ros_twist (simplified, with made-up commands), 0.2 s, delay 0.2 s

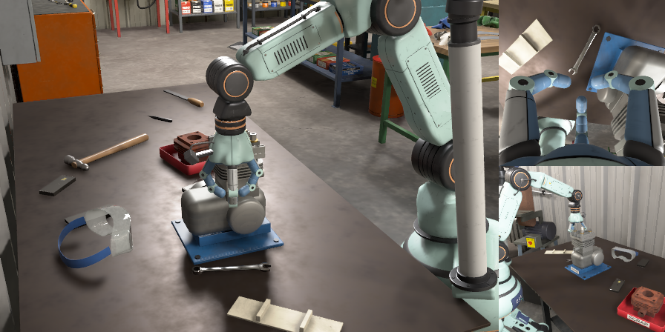R 365 294 176, -1 0 -100, 41 -91 0, 34, tips 0 -26 134, 21 12 133, -21 12 133. Base. Camera -22 1242 711, 32 -86 -41, -94 -34 0

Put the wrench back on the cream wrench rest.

twist: {linear: {x: 0.000, y: -0.002, z: -0.062}, angular: {x: 0.00, y: 0.00, z: 0.00}}
gripper: {position: 0.032}
thumb: {thumb_x: 0.000, thumb_y: 0.000, thumb_z: 0.000}
index: {index_x: 0.000, index_y: 0.000, index_z: 0.000}
middle: {middle_x: 0.000, middle_y: 0.000, middle_z: 0.000}
cmd_vel: {linear: {x: 0.000, y: 0.000}, angular: {z: 0.00}}
